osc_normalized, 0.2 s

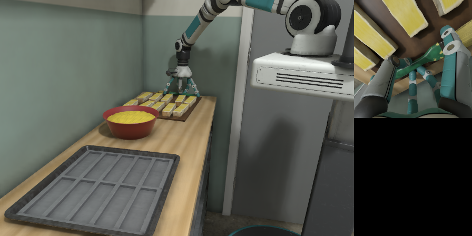R 672 -294 850, 0 0 -100, 30 -95 0, 19, tips 0 -17 147, 89 -29 145, 11 13 147, -11 14 147, -96 -31 142. Base. Camera -24 903 1205, 49 -80 -34, -85 -52 2

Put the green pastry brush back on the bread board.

[0.002, 0.000, -0.022, 0.000, 0.000, 0.000, 0.94, 0.006, -0.156, 0.106, 0.000, 0.000, 0.000, -0.012, 0.100, 0.043, -0.007, 0.131, 0.069, 0.000, 0.000, 0.000, 0.000, 0.000, 0.000]
